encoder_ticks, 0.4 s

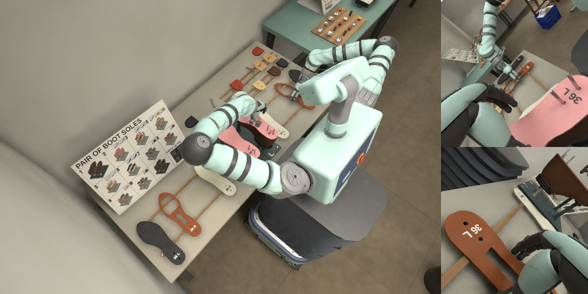R joints 21 98 -36 115 143 -58 -71, 360 -343 15, 0 0 -100, 0 100 0, 63, tips 13 2 105, 18 77 105, 3 77 105. L joints 127 64 -100 130 122 -36 3, 366 14 200, 0 -1 -100, -2 100 -1, 65, tips 12 0 104, 18 -78 105, 3 -78 105. Torso joints 163. Base. Camera 32 600 1158, 32 -35 -88, -74 -67 -1
2290,3161,1644,3355,3680,1387,1246,63,13,2,105,18,77,105,3,77,105,3491,2771,908,3530,3437,1643,2079,65,12,0,104,18,-78,105,3,-78,105,163,0,0,2048

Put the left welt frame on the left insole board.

2291,3161,1644,3355,3680,1387,1246,51,13,10,105,18,71,105,3,72,105,3491,2771,908,3531,3437,1643,2079,65,12,0,104,18,-77,105,3,-78,105,163,0,0,2048
